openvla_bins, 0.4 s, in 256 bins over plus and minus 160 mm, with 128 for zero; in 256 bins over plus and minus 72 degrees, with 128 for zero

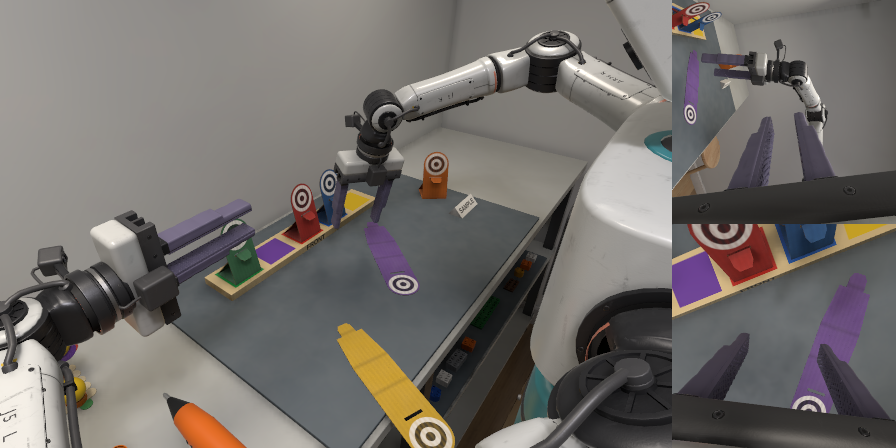R 44 -12 940, -16 74 66, 92 -13 36, 84. L -124 -4 556, 64 -43 64, -2 -84 -55, 26. Base. Camera 1412, -1 -84 -53

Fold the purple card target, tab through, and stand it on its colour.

179 137 160 113 147 126 167 128 128 128 128 128 128 52 128 128 128
